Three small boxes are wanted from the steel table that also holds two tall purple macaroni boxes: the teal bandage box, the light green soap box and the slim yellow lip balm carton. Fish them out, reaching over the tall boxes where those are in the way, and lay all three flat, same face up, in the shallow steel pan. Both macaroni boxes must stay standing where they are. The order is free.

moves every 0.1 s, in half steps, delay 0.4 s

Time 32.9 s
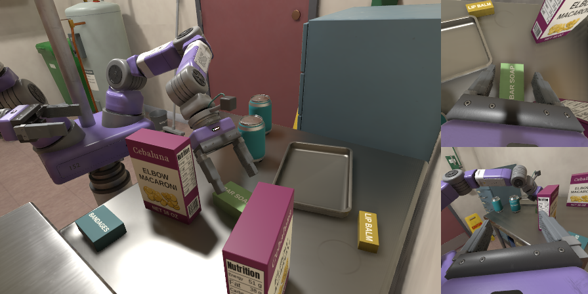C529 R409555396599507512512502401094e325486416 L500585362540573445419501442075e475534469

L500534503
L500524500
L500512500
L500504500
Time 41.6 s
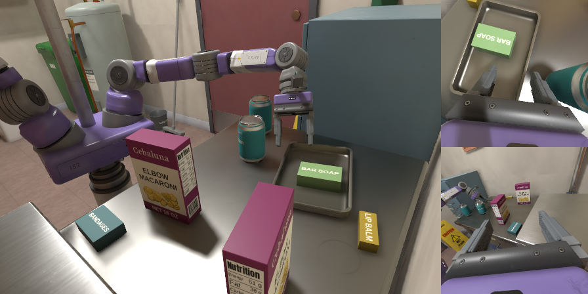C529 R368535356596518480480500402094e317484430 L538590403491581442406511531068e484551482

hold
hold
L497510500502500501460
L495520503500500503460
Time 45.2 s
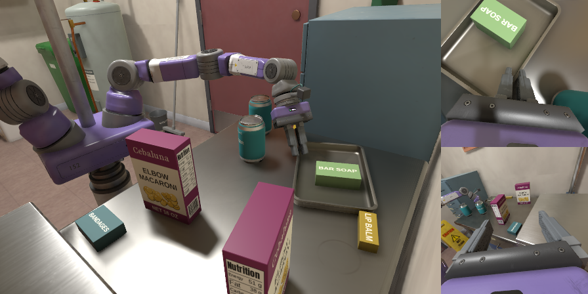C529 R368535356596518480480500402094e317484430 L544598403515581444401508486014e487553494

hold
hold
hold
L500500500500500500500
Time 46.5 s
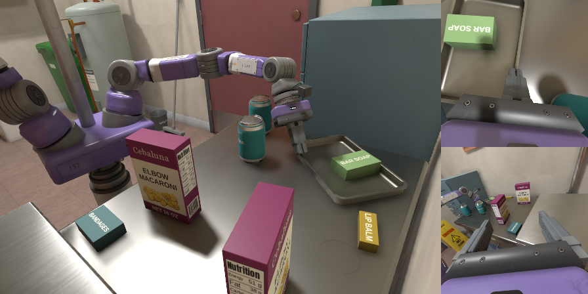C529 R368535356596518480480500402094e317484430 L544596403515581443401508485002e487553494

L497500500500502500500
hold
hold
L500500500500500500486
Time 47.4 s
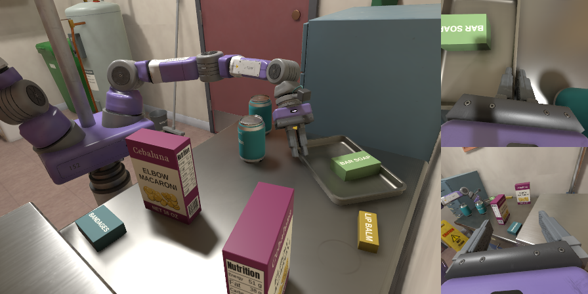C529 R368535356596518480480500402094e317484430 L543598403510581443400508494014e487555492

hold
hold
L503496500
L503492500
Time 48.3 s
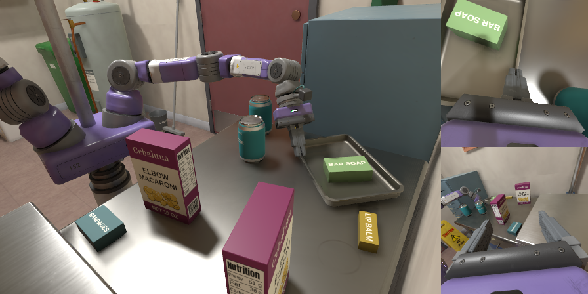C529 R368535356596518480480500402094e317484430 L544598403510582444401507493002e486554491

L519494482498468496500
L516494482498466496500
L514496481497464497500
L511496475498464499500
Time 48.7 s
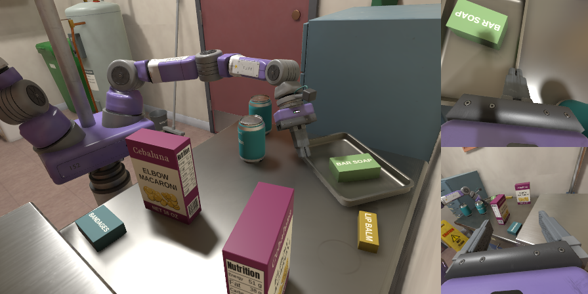C529 R368535356596518480480500402094e317484430 L547598400519582446403507477002e486553488

L505498464500464497500
L492496445498466496500
L481496430498468496500
L474496430500478497500
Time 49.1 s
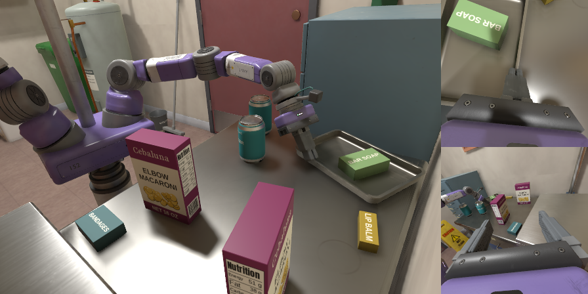C529 R368535356596518480480500402094e317484430 L549598396533582453413507452002e484550483

L472498441500488497500
L483496459
L490496472
L495498485
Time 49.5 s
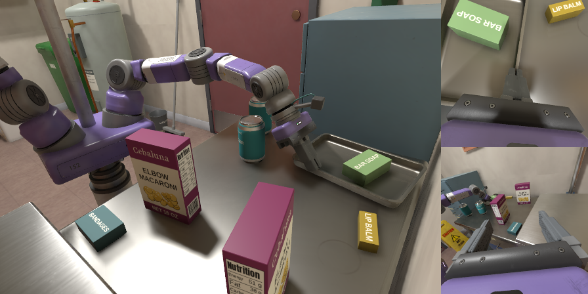C529 R368535356596518480480500402094e317484430 L546597383543582462426507433002e478549467

hold
L503496500
L503496500500500494500
hold
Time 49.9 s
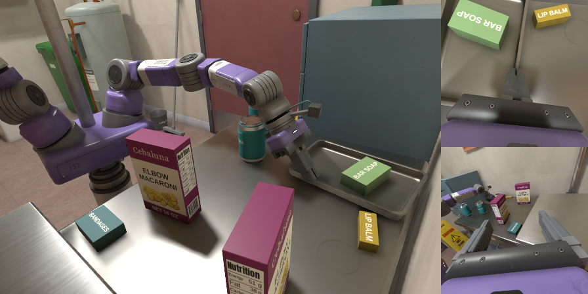C529 R368535356596518480480500402094e317484430 L543598376543582462427507432002e473551460

hold
hold
hold
L501496498
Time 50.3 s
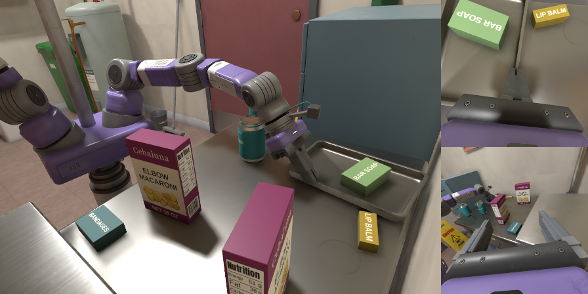C529 R368535356596518480480500402094e317484430 L543598376544581462427508432002e474551460

L503494497
hold
L501496498
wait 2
L500496494
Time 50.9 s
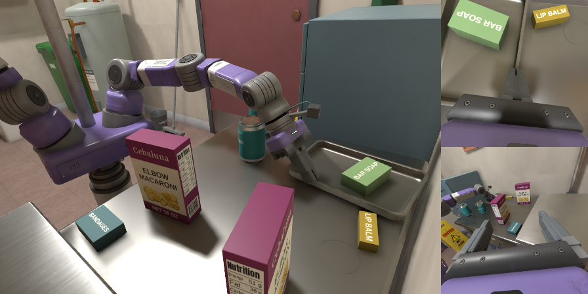C529 R368535356596518480480500402094e317484430 L543597376544581462427508432002e473551459

L496496489
L485496490
L474498496
L467496501
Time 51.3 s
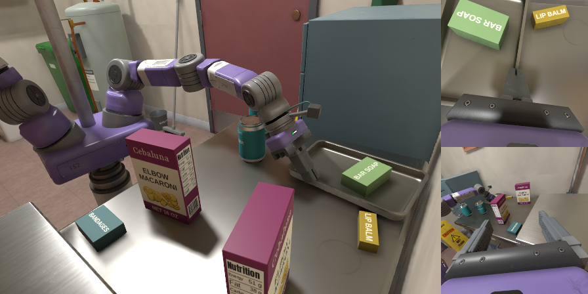C529 R368535356596518480480500402094e317484430 L543597376544581462427508432002e473551460

L462498501
L460498500
L459498499
L460496500
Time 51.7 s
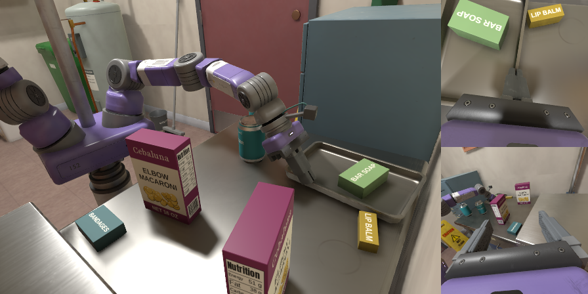C529 R368535356596518480480500402094e317484430 L540597375545581462428508432002e474549461

L460496500
L460498500501500498500
L462498499
L466498500
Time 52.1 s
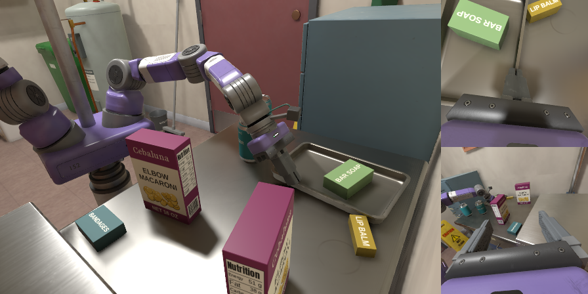C529 R368535356596518480480500402094e317484430 L530597375545581462428508431002e477544467

L475496502500500497500
L487496502
hold
hold
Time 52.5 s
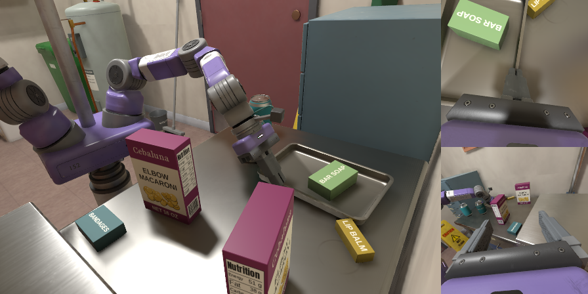C529 R368535356596518480480500402094e317484430 L522597375544581463428508431002e477541469

hold
L516496490500502497500
L534496479500504497500
L549498471500506497500
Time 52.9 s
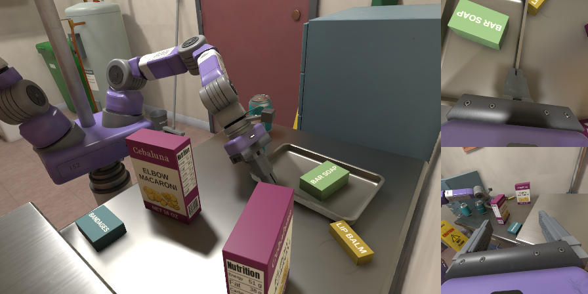C529 R368535356596518480480500402094e317484430 L519597375544581463428508431002e477540470

L552496468498508496500
L548494472498506496500
L537494479500506494500
L515496492500510494500
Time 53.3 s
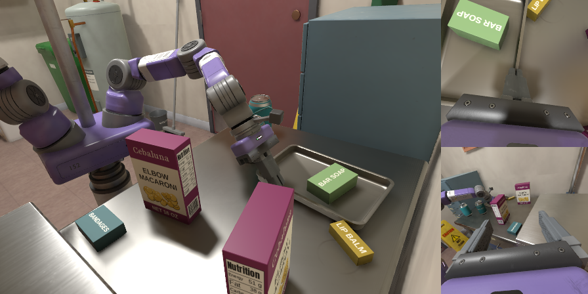C529 R368535356596518480480500402094e317484430 L525597371543582462426507434002e476544465

L496496502500516494500
L488494508500518497500
L485496508500520497500
L486498507500522497500
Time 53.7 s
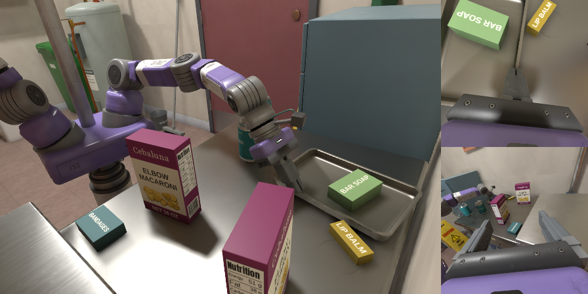C529 R368535356596518480480500402094e317484430 L532597367541581459422508438002e471550457

L488496508500522497500
L489494506498522499500
L490496505500522497500
L492498503500522497500
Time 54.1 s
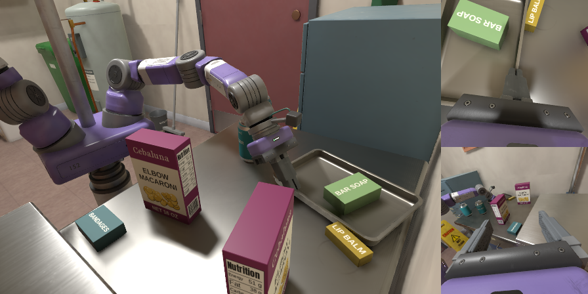C529 R368535356596518480480500402094e317484430 L530597369535581454414508449002e475549462

L495498503500522497500
L496498502497524497500
L493498502497520497500
L474496499500502497500
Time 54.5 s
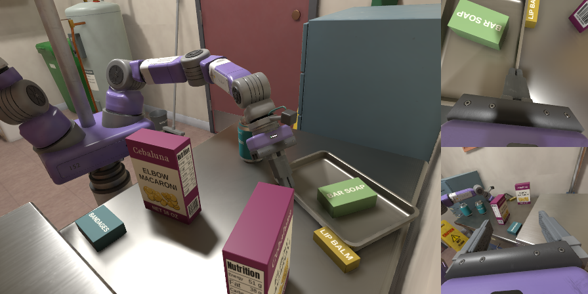C529 R368535356596518480480500402094e317484430 L527597370526582448406508466002e478549467

L451496495500484497500
L439496494497476497500e509472523
L436498498497476500500e504474514
L437498496498474499500
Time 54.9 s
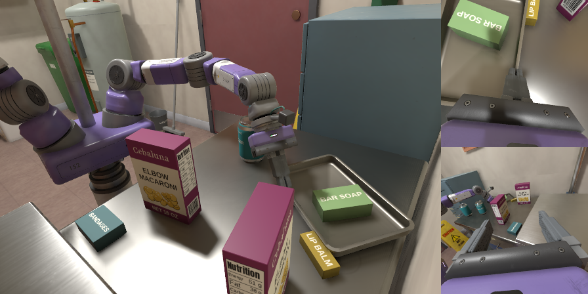C529 R368535356596518480480500402094e317484430 L526597371519581445403508478002e479551469

L437496493498474499500
L447496494498478499500
L461498496498482499500
L480498499
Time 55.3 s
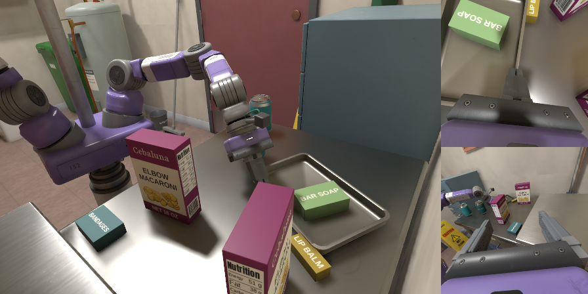C529 R368535356596518480480500402094e317484430 L511597370530581450409508459002e479544472

hold
hold
hold
L514496502500498497500
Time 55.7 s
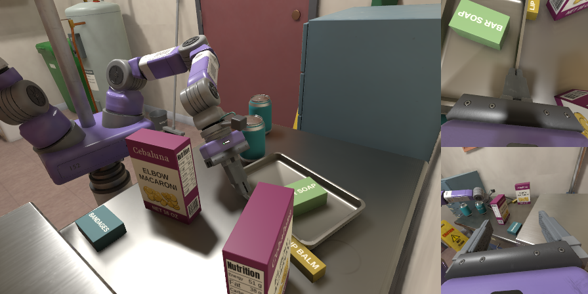C529 R368535356596518480480500402094e317484430 L502597369536581454415508447002e477540470

L529494504500496497500
L544492507500494497500
L554492507498494496500
L564490508498492496500
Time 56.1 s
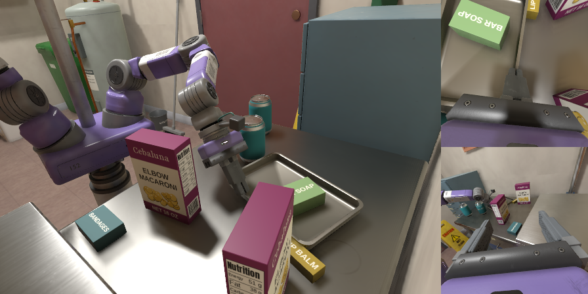C529 R368535356596518480480500402094e317484430 L503597369536581454415507447002e477540470

L570490511500492497500
L572492512501492496500
L572496515500490494500
L569496518498490496500
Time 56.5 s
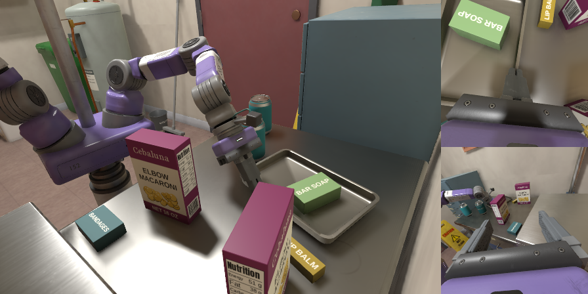C529 R368535356596518480480500402094e317484430 L514596370538581456418507443002e478542470

L568496522498490496500
L567496529500490497500
L566496536500492497500
L563496552498498496500
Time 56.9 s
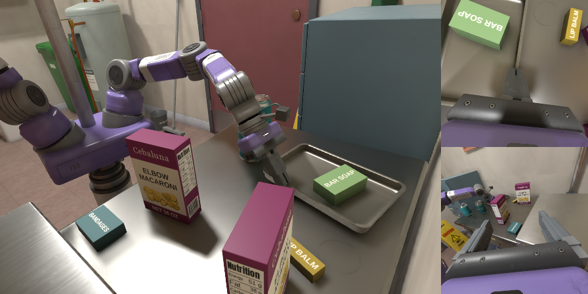C529 R368535356596518480480500402094e317484430 L530595373541581459422508438002e477545467

L558496564498506496500
L545494573501518496500
L525496569501530496500
L510496556500536497500
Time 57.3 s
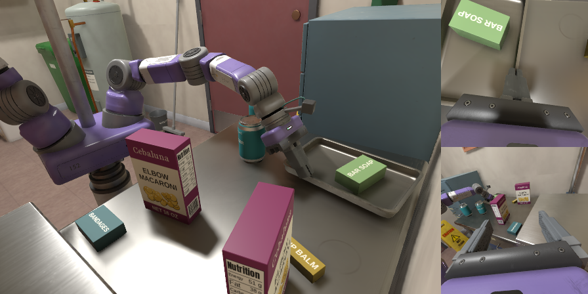C529 R368535356596518480480500402094e317484430 L542596380542582461425507434002e477548466

L497498540500536497500
L489498528500536497500
L486496522501538496500
L484496515500538497500
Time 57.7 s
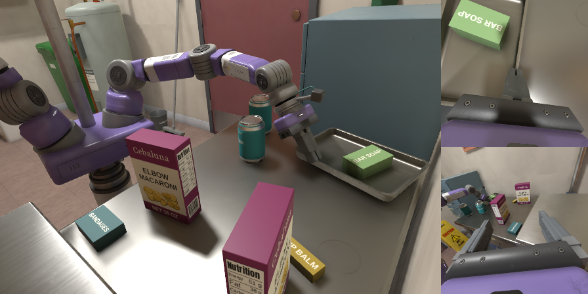C529 R368535356596518480480500402094e317484430 L550595395534581453413508451002e484548483

L482498511500536497500
L481498510500536497500
L480496511500538497500
L478498510498538496500
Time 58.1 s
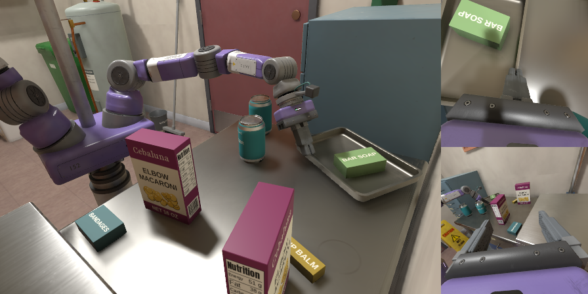C529 R368535356596518480480500402094e317484430 L547595400522581446404508473002e486550488

L477498512498536496500
L477498514498534499500
L475496513499534502500
L477500512499530502500
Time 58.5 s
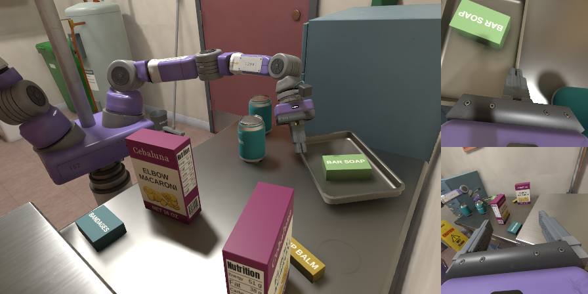C529 R368535356596518480480500402094e317484430 L542595403504582442400509505002e486553489

L481502510499526502500
L487504509500520500500
L490504505500514503500
L495508503500508503500
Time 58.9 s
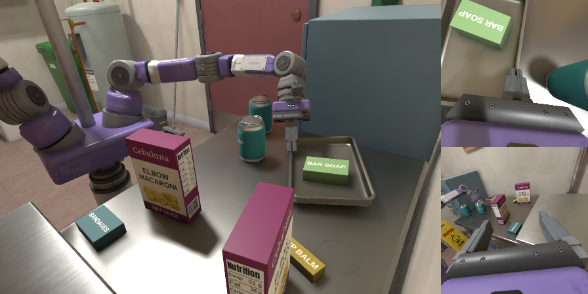C529 R368535356596518480480500402094e317484430 L537596406489582444405507529002e485554486

L498508499500502503500
L503504500499500502500
hold
hold
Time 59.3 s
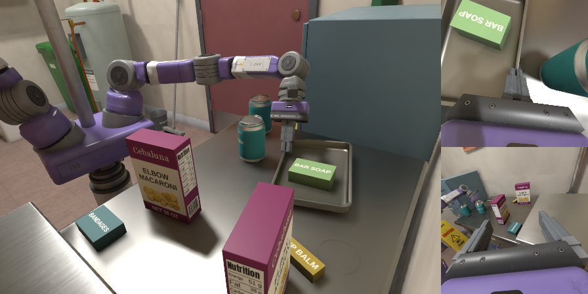C529 R368535356596518480480500402094e317484430 L534597407480582447409504540002e484555481

hold
L501500498500500500540
L501500498500500500540
L501500498500500500540
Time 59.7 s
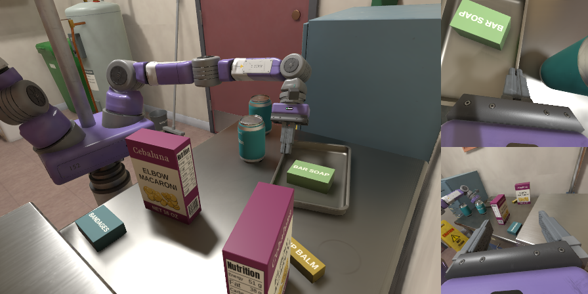C529 R368535356596518480480500402094e317484430 L534598407479582447409503540002e483555479

L502500501498500499540
L503500500500500497540
L504500501501500498532
hold
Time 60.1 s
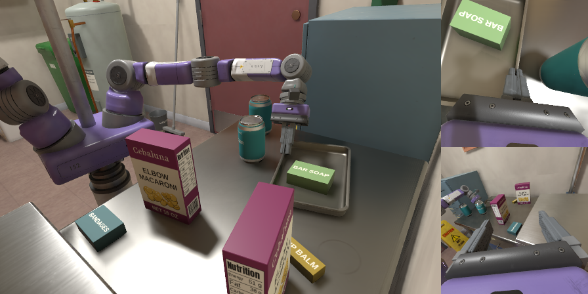C529 R368535356596518480480500402094e317484430 L534598407478582447409502540002e482555476

L498502499500500500500
hold
hold
hold
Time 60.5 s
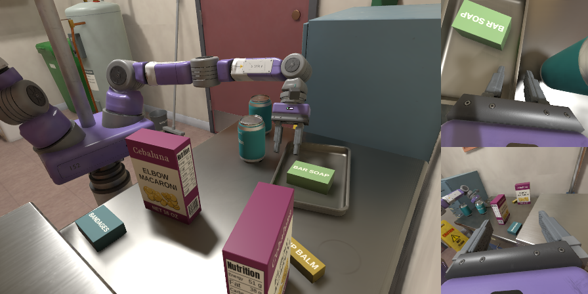C529 R368535356596518480480500402094e317484430 L534598407478582447409502540042e482555476

hold
hold
hold
hold
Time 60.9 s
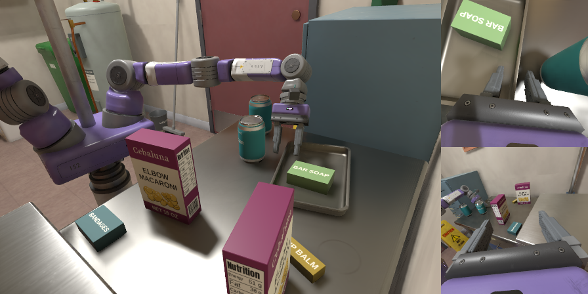C529 R368535356596518480480500402094e317484430 L534598407479582447409502540044e483555477

L499500502
L499502502
hold
hold
hold
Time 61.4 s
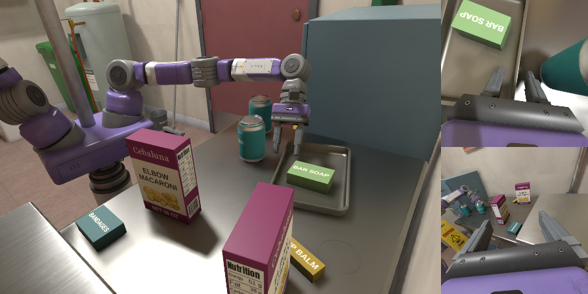C529 R368535356596518480480500402094e317484430 L534598407478582447409502540044e483555477

L497480500497500500500
L498460499494498500500
L505450485490490502500
L513452469485482503500
L520456449482474503500
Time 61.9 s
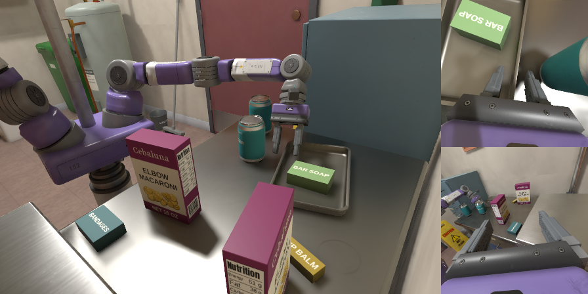C529 R368535356596518480480500402094e317484430 L534598407479582447409502541044e483555478

L527458436482468503500
L520460419482466503500
L510466409483466501500
L497474402482468500500
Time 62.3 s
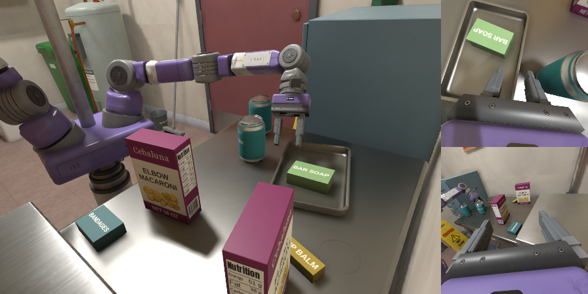C529 R368535356596518480480500402094e317484430 L536588403483576438405504532044e484552480

L487482399482468500500
L476490400482466503500
L466496399480466501500
L459504404480466499500
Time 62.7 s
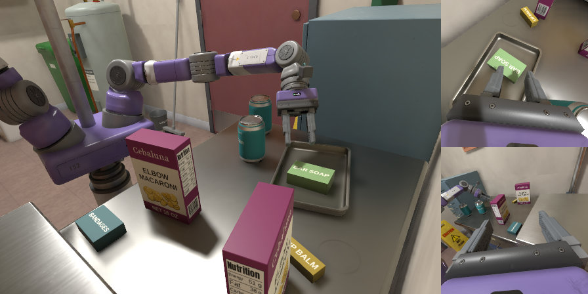C529 R368535356596518480480500402094e317484430 L539580386498568426400505507044e482551475

L454510407481466497500
L453514417483470498500
L455516427484474497500e477484459
L461520435484476497500e475502455
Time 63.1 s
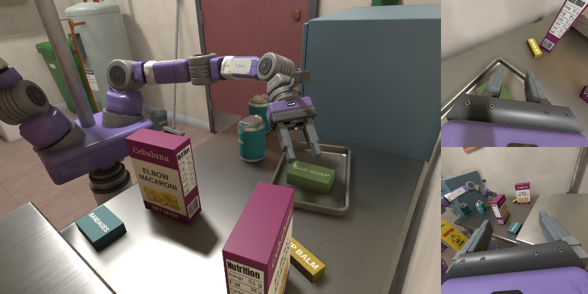C529 R368535356596518480480500402094e317484430 L533578364517557420402503482044e481552473

L463526436483478496500e472516450
L472528444485480495500e471532451
L483524459490484496500e474536459
L496518478493490499500e484530476
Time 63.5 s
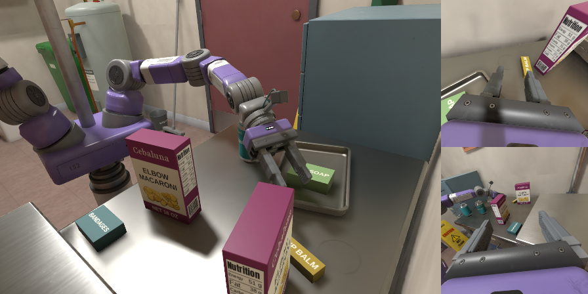C529 R368535356596518480480500402094e317484430 L525580349533548419407502463044e477549467

L501508490496496499500e492514488
hold
L500500500
hold
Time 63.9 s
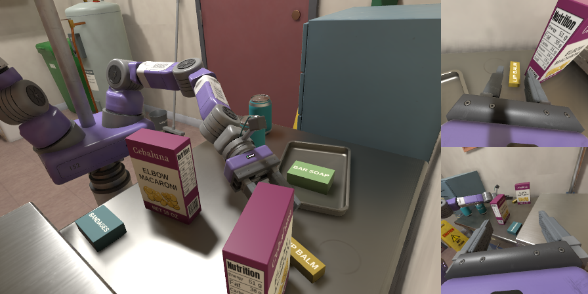C529 R368535356596518480480500402094e317484430 L518586338546539420413501451044e472555457

L503506497502500501497
L505520488
L507532482503498503500
L508538478
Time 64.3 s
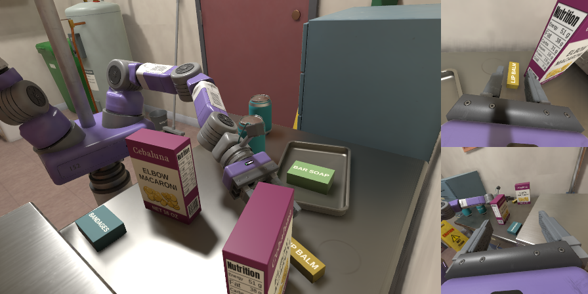C529 R368535356596518480480500402094e317484431 L518587336547537420414500449044e471556455

L510534479503498500497
L509526484
L508516491500500500497
hold
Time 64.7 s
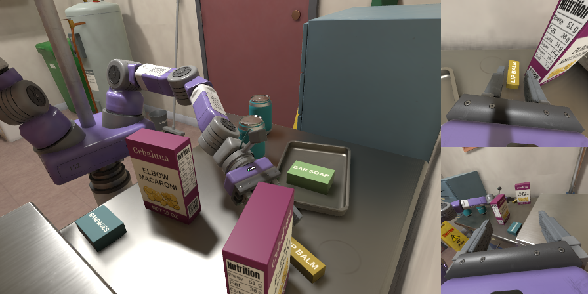C529 R368535356596518480480500402094e317484431 L519591334547538421414500449041e468559451

hold
hold
hold
L500500500500500500497
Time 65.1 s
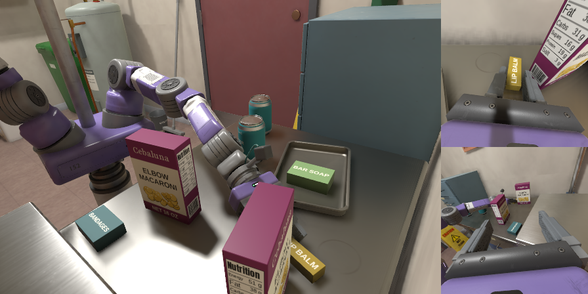C529 R368535356596518480480500402094e317484431 L521597331547539421414500448035e459565443

hold
L500500500500500500497
hold
L500500500500500500497
